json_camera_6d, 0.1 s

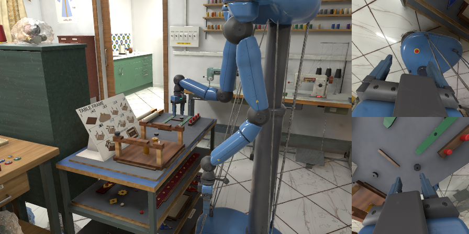R 15 -24 1800, -3 95 30, 85 -13 51, 50. L 151 430 1325, 0 95 31, 15 -30 94, 94. Base. Camera 1436, 0 -95 -30
{"right": {"position": [0.015, -0.024, 1.800], "rotation": [-0.522, -0.269, 0.809, 0.852, -0.129, 0.507], "gripper": 0.050}, "left": {"position": [0.151, 0.430, 1.325], "rotation": [-0.988, -0.050, 0.145, 0.153, -0.303, 0.941], "gripper": 0.094}, "base": [0.000, 0.000, 0.000]}

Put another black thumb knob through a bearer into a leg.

{"right": {"position": [0.035, 0.007, 1.816], "rotation": [-0.470, -0.273, 0.840, 0.883, -0.138, 0.449], "gripper": 0.050}, "left": {"position": [0.151, 0.430, 1.325], "rotation": [-0.988, -0.049, 0.145, 0.153, -0.303, 0.941], "gripper": 0.094}, "base": [0.000, 0.000, 0.000]}
